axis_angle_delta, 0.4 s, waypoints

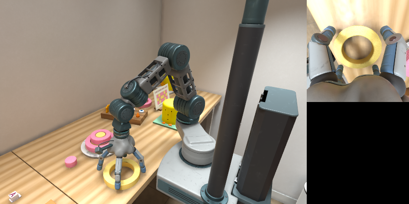R 297 220 42, 2 4 -100, 54 -84 -2, 158, tips 0 -88 157, 89 0 158, 0 88 158, -89 0 158. Base. Camera -122 658 609, 48 -77 -41, -84 -54 3

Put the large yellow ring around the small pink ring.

position: 0.0 0.0 -1.7; gripper: 14.4; thumb: 0.0 0.8 0.0; index: -0.6 0.0 0.0; middle: 0.0 -0.6 0.0; ring: 0.6 0.0 0.0
base: 0.0 0.0 0.0
